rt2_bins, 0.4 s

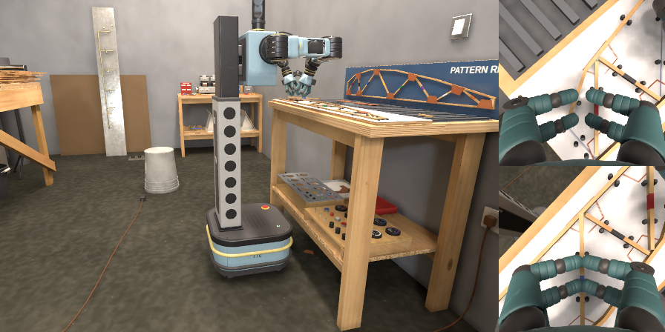R 350 173 885, -24 24 -94, 71 71 0, 0, tips 19 -6 109, 19 7 108, -19 7 109, -19 -7 109. L 385 330 886, 31 -28 -91, -67 -74 0, 7, tips 19 12 109, 19 -12 109, -19 -12 109, -19 12 109. Base. Camera -357 -1500 998, 23 93 -28, 97 -24 0

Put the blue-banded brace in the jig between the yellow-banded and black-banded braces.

0 129 128 118 127 127 128 255 128 128 128 128 128 128 128 128 128 128 128 128 128 128 128 128 128 128 237 128 128 128 128 128 128 128 128 128 128 128 128 128 128 128
